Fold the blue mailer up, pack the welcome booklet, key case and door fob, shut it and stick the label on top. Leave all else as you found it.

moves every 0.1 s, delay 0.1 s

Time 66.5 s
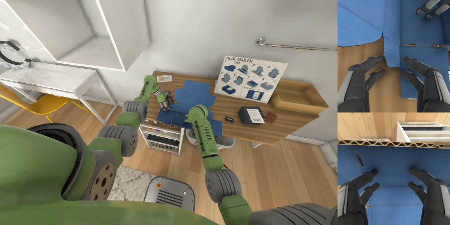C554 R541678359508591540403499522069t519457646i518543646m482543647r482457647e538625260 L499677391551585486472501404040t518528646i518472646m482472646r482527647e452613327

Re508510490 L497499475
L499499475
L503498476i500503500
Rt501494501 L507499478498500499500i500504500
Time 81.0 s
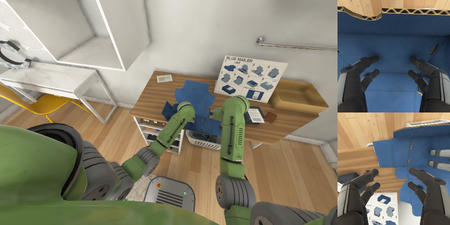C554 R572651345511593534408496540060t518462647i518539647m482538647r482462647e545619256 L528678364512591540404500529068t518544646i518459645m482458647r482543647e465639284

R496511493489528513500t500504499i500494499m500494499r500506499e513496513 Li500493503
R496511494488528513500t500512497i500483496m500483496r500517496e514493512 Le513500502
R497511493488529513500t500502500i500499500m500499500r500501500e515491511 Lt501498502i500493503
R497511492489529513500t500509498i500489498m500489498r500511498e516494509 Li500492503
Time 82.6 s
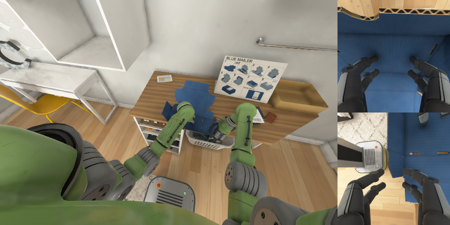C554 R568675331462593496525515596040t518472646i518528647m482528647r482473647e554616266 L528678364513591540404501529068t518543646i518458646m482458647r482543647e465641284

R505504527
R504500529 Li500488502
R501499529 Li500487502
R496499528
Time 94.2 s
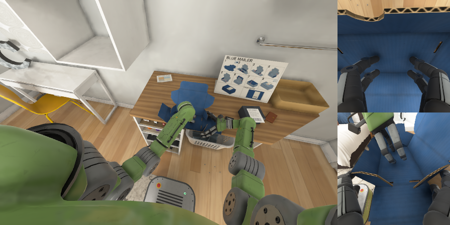C554 R557677352413541526529500596126t519416641i518599631m482589638r482415641e566626276 L528677364512591540404500528065t518542646i518461645m482459646r482541646e465639283

R496503505m500491505r500507504
R495503505t500498498m500490505r500504502
R495503505t500510505i500489508m500484506r500513504
R495503504t500519509i500477514m500470509r500527506
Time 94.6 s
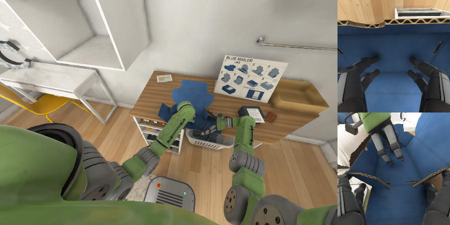C554 R556677354413541526529500596126t519408635i518602628m482582643r482425646e566626278 L528677364512591540404500528065t518542646i518461645m482459646r482541646e465639283

Rt500525511i500467518m500459509r500538506
R494504501i500469515m500462507r500537504
Rt500516505i500467513m500463505r500538504
R493506501498498500500i500469511m500465504r500540503
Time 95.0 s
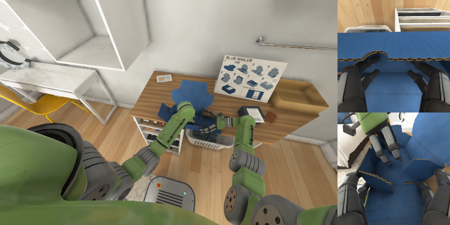C554 R557676356413541528530499595126t519432646i518590637m482567648r482433649e566626278 L528677365512591541404500528065t518543646i518461645m482459646r482541646e465639284

R493506500m500464504r500541503
Rm500466504r500542503
Rt500508502i500472510m500464504
Rt500500501i500483507m500477504r500526504
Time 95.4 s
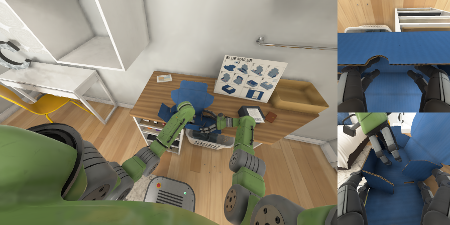C554 R557676355413539529531499595126t519433647i518588637m482567649r482433649e566626277 L528677365512591541404500528065t518543646i518461645m482459646r482541646e464639284

Rt500495499i500491505m500486504r500518504
R492506501t500491497i500496502m500492502r500512503
Ri500497502m500495501r500507502
Rt500497500i500485510m500509497r500491497
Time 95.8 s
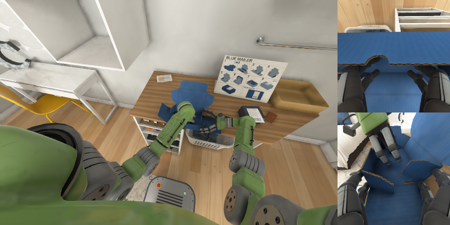C554 R557676355413540529531499595126t519426645i518589637m482567649r482433649e566626277 L528677365512591541404500528065t518543646i518461645m482459646r482541646e465639284

Ri500481512m500510496r500490496
Ri500477513m500511496r500490496
Rt500502502i500474514m500511496r500497499
Ri500471513m500507497r500501500
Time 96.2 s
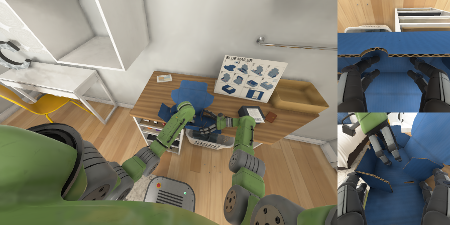C554 R557676356413540529531499595126t519423645i518589639m482576646r482423645e566626277 L528677365512591541404500528065t518543646i518461645m482459646r482541646e464639284

Rt500503502i500469513m500501500r500502501
Rt500504502i500467513m500496502r500502501
Ri500465513
Rt500505501i500463512
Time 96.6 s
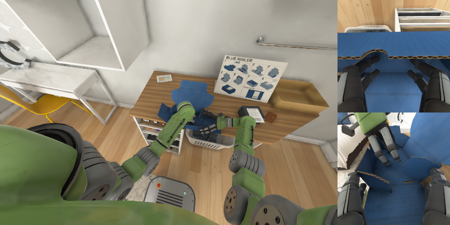C554 R557676356413540530532499595126t519423646i518586642m482578645r482425646e565626277 L528677365512591541404500528065t518543646i518461645m482459646r482541646e464639284

Ri500461511
Ri500460511
Ri500460510
Ri500460509m500499500
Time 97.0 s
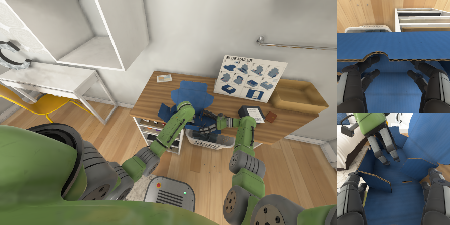C554 R557676356414540531533499594126t519426646i518579644m482576646r482425646e565627276 L528677365512591541404500528065t518544646i518462645m482459646r482541646e464639284

Ri500462508
Ri500462508
Rt500502501
Ri500463508
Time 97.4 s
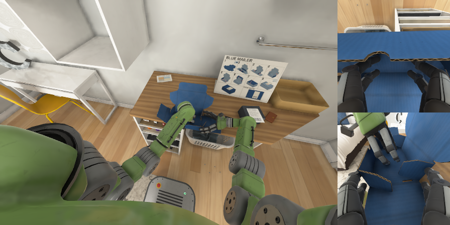C554 R557676356414540531533498594126t519426646i518576645m482575646r482425646e565627276 L527677365512591541404500528065t518544646i518463645m482459646r482541646e464639284

R491507500496495499500t500499500i500466507m500503498r500497498
R498506502496500499500t499492496i500473505m500509495r500492495
R503504504497503499500t499485490i500483502m500514491r500486491
R502503504498502499500t500479485i500501497m500517489r500483489
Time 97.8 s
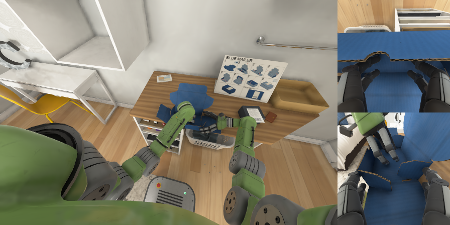C554 R559676356415540534537500593126t518420643i518564648m482580643r482421643e566627275 L528677364512591540404500528065t518544646i518462645m482459646r482541646e465639284

R500504504t500476479i500521492m500519487r500480487
R499504504t500485485i500530488m500515490r500485490
R498503504t500496496i500530486
R496503505t500499499i500521488
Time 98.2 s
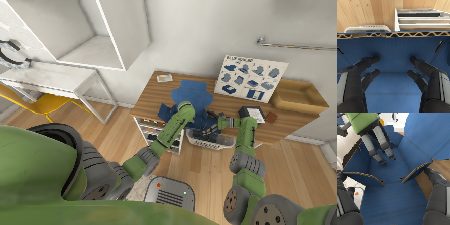C554 R560677358415541534538500593126t518400627i518586640m482600630r482400630e567626277 L528677364512591540404500528065t518543646i518462645m482459646r482541646e465639284

R495503506499499500500i500512492
R495503505499498500500t501500500
R495504505i500502498
R495504505499499499500
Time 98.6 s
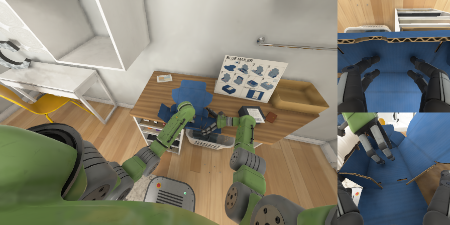C554 R559677360414541532536501593126t518399627i518602630m482602629r482399629e568625280 L528677364512591540404500528065t518544646i518462645m482459646r482541646e465639284

R495503504
R496503503500499500500
R496503502500498500500
R493502502500496499500
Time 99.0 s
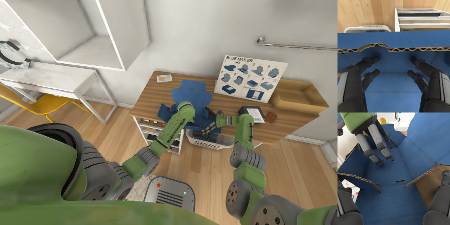C554 R558678361414540530534501594126t519399627i518602629m482602629r482399629e568624282 L528677364512591540404500528065t518544646i518462645m482459646r482541646e465639284

R491502503499493499500
R490502503499492500500
R490501502500493500500i500496502m500496502r500504502e519486518
R493500499i500490506m500490506r500510506e516492508
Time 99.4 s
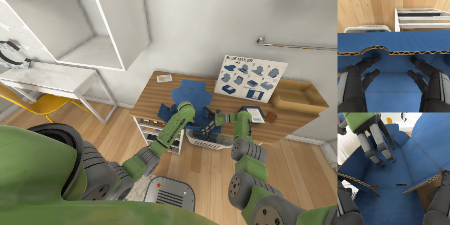C554 R555678362411540521524501597126t519399627i518603629m482602629r482399630e570620289 L528677364512591540404500528065t518544646i518462645m482459646r482541646e465640283

R496499497i500499500m500487508r500513508e515495500
R497499495m500487508r500513508e514497498
R497500495m500488508r500508506e515497499
R498501496m500488508r500497498e516496500
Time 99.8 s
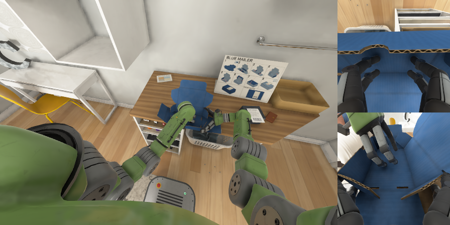C554 R554677361411541520522501598126t519399627i518599631m482588638r482411637e569621288 L528677364512591540404500528065t518544646i518462645m482459646r482541646e465639284

R498501496m500489507
R498501495t500504503i500493505m500495502r500510505
R498502495t500511508i500481512m500484505r500525511
R498503496t500518511i500470516m500471506r500537513
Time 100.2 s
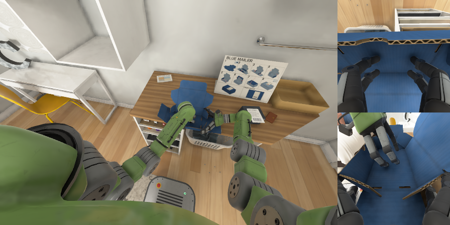C554 R555677359411541520522500598126t519401628i518598632m482577644r482414639e569623286 L528677364512591540404500528065t518544646i518462645m482459646r482541646e465639283

R497503497t500517509i500471514m500470506r500533509
R496503498t500521510i500466510m500465506r500541510
Rt500515507i500472506r500540509
Rt500511505m500466506r500540509
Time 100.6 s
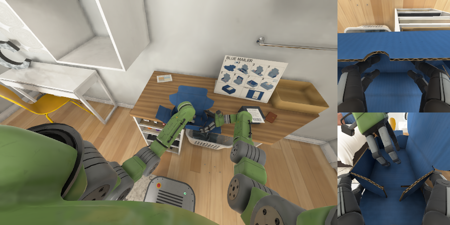C554 R555677359411541520522500597126t519422641i518569645m482569647r482423644e569623285 L528677364512591540404500528065t518544646i518462645m482459646r482541646e465639284

Ri500485503m500464505r500541508
hold
Rt500506502i500486503r500538508
Rt500501501i500494502m500476505r500529508
Rt500496498i500503499m500485504r500521506
R496504499499500500500t500491496i500511496m500494502r500512505 L494517498
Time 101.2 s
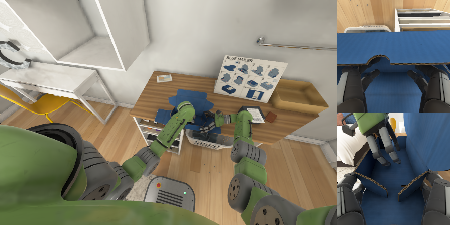C554 R555677359411541520522500598126t519423642i518569646m482569647r482423644e569622286 L528677364512591540404500528065t518544646i518463645m482459646r482541646e465639284

R497504500t500490495i500513495m500497502r500509504 L494500499499499500500
R498503501t500494497i500509497m500499501r500507503 L493480499499496500500
Rt500500501m500501500r500507503 L492461500498493499500
Rt500506505i500498502m500505498r500503501 L489457499496490497500t500501500i500498500m500498500r500502500
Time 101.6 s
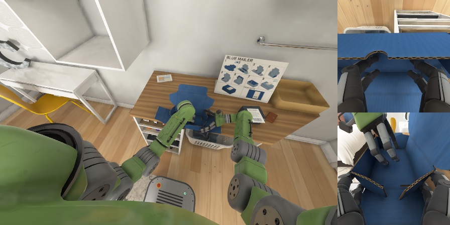C554 R555677358411541520522500598126t519413637i518582641m482571647r482421644e569622285 L526671363510591539403500524067t519542647i518458647m482459646r482541646e465637283

R497502497t500508506i500497503m500507497r500501500 L481467498491484493500
Rt500508505i500496503m500506497 L475478497487479490500i500499500r500501500
R497502498t500505503i500498501m500495502r500503501 L472483497485478489500
Rt500507504i500490504m500482506r500511505 L472487499485478489500t500497500i500503500m500504500r500496500
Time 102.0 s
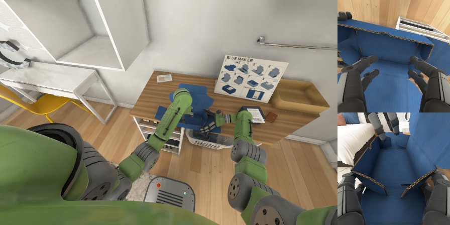C554 R555677358411541519522501598126t519419642i518583642m482577645r482421644e569622285 L519658361512595529401514498069t519543647i518457647m482457646r482543646e463631287

Rt500513505i500480507m500470507r500522507 L472496504484476489500t500495500i500505500m500505500r500495500
Rt499516506i500474508m500467507r500526507 L473506509483476489500i500505500m500505500r500495500
Rt499510503i500488504m500478505r500517505 L474510512482476489500t500499500i500501500m500501500r500499500
Rt499503501i500502499m500484504r500511504 L474511512482476488500t500495499i500508499m500508499r500492499
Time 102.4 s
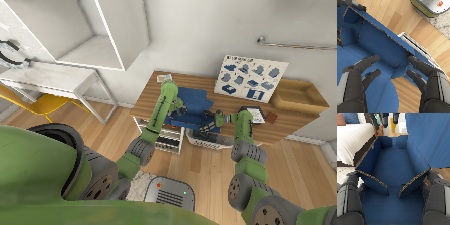C554 R555677358411541520522500598126t519425645i518570646m482571647r482426646e569622285 L508656362521597512412525459061t519538647i518461647m482462646r482538646e458626292

Rt499500500i500507498m500488504r500508503 L475510511483476488500t500498500i500503500m500502500r500498500
Rt500499500i500509497m500491503r500505502 L475510511484477489500t500494499i500508499m500508499r500492499
Rt500499499i500508496m500493502r500504501 L475511511483477489500t500501500i500499500m500498500r500502500
Rt500499500i500504498m500495502r500502501 L475511511483476488500t500501500
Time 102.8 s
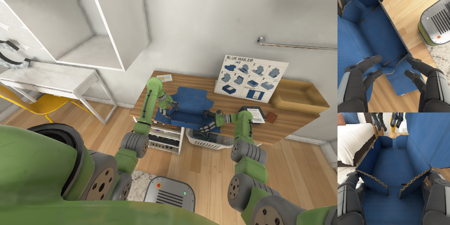C554 R555677358411541520522500598126t519422644i518578644m482572647r482425646e569622284 L498660367537593498438523425050t519534646i518467646m482467646r482533646e452622297

Rt500499500m500496502r500502501 L475511511484476489500m500497501r500503501e496498508
Ri500501500m500497501r500502501 L478513510484478488500
Rt500501500r500501500 L489522506485482485500
Rm500498500 L502530503488488483500
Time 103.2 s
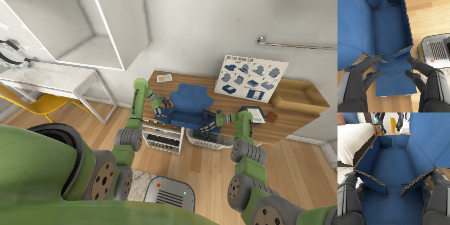C554 R556677358411541520522500598126t519419643i518583641m482572647r482423645e569622284 L490664371556583491471510405055t519536646i518465646m482464647r482536647e445622301

Rr500501500 L514529499493494485500
Rm500499501 L520523496497499489500
Ri500499500 L520514495499500494500
Rr500501501 L518507496
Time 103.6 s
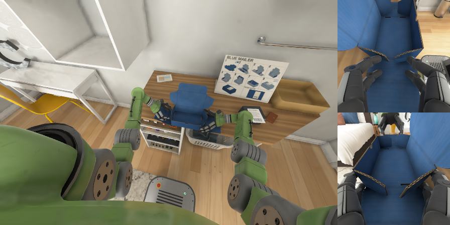C554 R556677358411541520522500598126t519419643i518583641m482572647r482422644e569622284 L497674369572569488480505402055t519536646i518465646m482464647r482536647e445626301

Rm500499500 L516504496i500499501
Rt500502501i500494502m500495501r500506502 L516503496
Rt500503501i500493503m500494501r500508502 L516502497
Ri500495503m500494502r500507503 L516502497
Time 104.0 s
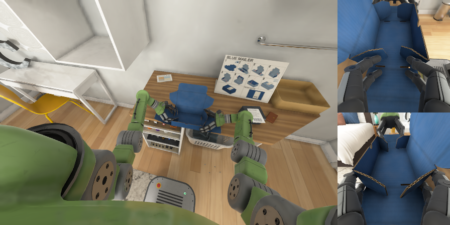C554 R556677358411541520522500598126t519419643i518582641m482572647r482422644e569622284 L505675368572568489480505402055t519535646i518464647m482464647r482536647e448627300

Rt500504502i500494503m500492503r500508503 L516503496
Rt500506503i500489505m500485504r500513505 L514503497t500504501i500496500m500497500r500503500
Ri500490504m500487504 L508502498t500511501i500489500m500491500r500509500
Rt500504502i500495502m500490503r500508503 Lt499519500i500482499m500486500r500514500
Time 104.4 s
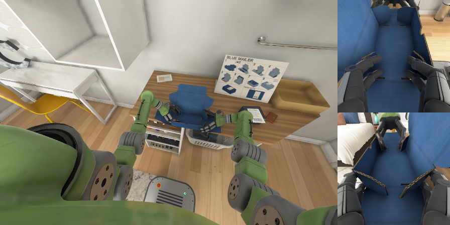C554 R556677358411541519521500598126t519420643i518578643m482571647r482423645e569622284 L511675366572568489480505402058t519537647i518463647m482463647r482537647e450628299

Rt500502501i500501500m500493502r500506502 Lt499520499i500479499m500487500r500513500
Rt500501501i500503499m500495502r500504502 Lt500517498i500482498
Rt500502501m500496501r500502501 Lt500511498m500495500r500506500
Rt500502501i500499500m500497501r500501501 Lt500498499i500500499m500503499r500497499
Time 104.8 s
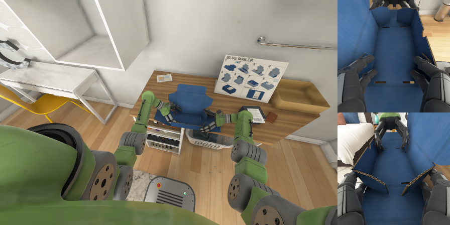C554 R555677358411541520521500598126t519418642i518583641m482572647r482423645e569622284 L512675366572568489480505402094t518554647i518444647m482451647r482549647e450628298

Rm500499500r500501500 Lt500487500i500511500m500509499r500490499
Rr500501500 Lt500485501i500513501m500511500r500489500
Ri500498501 L499502501t500489500i500514500m500512500r500488500
Rm500500501 Li500513500m500505500r500495500
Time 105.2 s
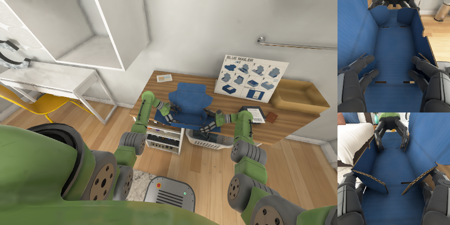C554 R555677358411541520522500598126t519418642i518584641m482572647r482423644e569622284 L511675366572568489480505402073t518542647i518453647m482459647r482541646e450628298

Rm500499501 Lt500498500i500512500m500505500r500495500
Rt500503501i500493503m500497501r500503501 Lt500496500i500505500m500504500r500496500
Rt500505502i500489505m500493502r500506503 Lt500495500i500504500
Rt500506503i500487506m500490503r500509504 Lt500495500
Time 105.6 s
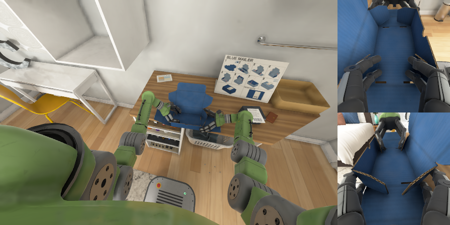C554 R556677358411541520522500598126t519418642i518583641m482572647r482423644e569622284 L512675366572568489480505402056t518537647i518465646m482466647r482535646e450628299

Rt500507503i500487505m500488503r500511504 Lt500494499i500510498m500510498r500490498
Rt500505502i500492503m500490503r500510503 Lt500488498i500519496m500519496r500481496
Rt500502500i500497501m500493502r500506502 Lt500487497i500519495m500519495r500480495
Ri500501500m500495502r500504502 L496499501t500494499i500507499m500507499r500493499
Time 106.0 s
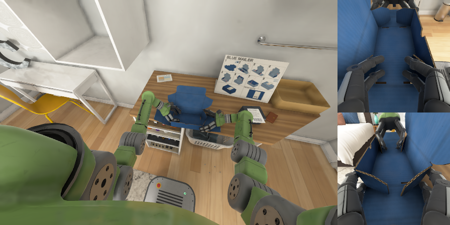C554 R556677358411541520522500598126t519423644i518577644m482570648r482425645e569622284 L512675366572568489480505402031t518526645i518479644m482479644r482521644e450628298

Rt500499500i500502500m500497501r500502501 L486489504500500501500t500502501i500496502m500496502r500504502
Ri500502500m500498501r500502501 L475479506500500502500t500507502i500489503m500490503r500511503
Rt500499500i500501499m500499500r500501500 L471475507500500502500t500507501i500489502m500490502r500510502
L471474507500501503500t500496500i500505500m500505500r500495500
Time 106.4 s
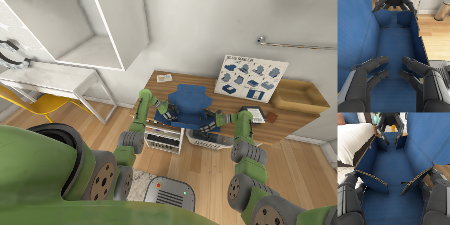C554 R555677358411541520522500598126t519420643i518582642m482571648r482424645e569622284 L505668368571570490480505402033t518526646i518477645m482477645r482523645e447625299

Rm500499500r500501500 L470470507501501507500t500488498i500515497m500515497r500485497
Ri500501500m500499500r500499500 L472469507501499509500t500500501i500499501m500500501r500501501
Rm500501500 L483481505500499506500t500502501i500497501m500497501r500503501
Rr500501500 Lt500503502i500493503m500492503r500507503
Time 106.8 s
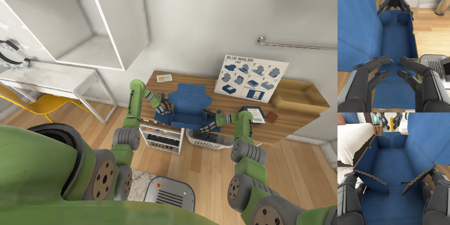C554 R556677358411541520522500598126t519419643i518584641m482571647r482422644e569622284 L493656370565576492481506402024t518522646i518482645m482482645r482518645e445618301

Rr500501500 Lm500497501r500503501
hold
R497500497500500500500 L498500500500500500500m500499500
hold
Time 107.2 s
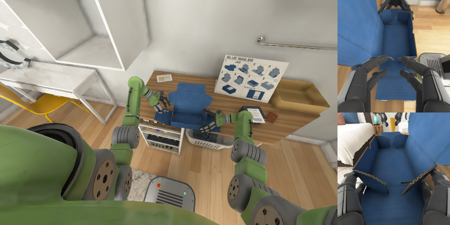C554 R556677358411541520522500598126t519419643i518585641m482571647r482423644e569622284 L493655370564576491481505402029t518523647i518477647m482478647r482523646e445618301

hold
hold
hold
R497500496 L490486502499495506500
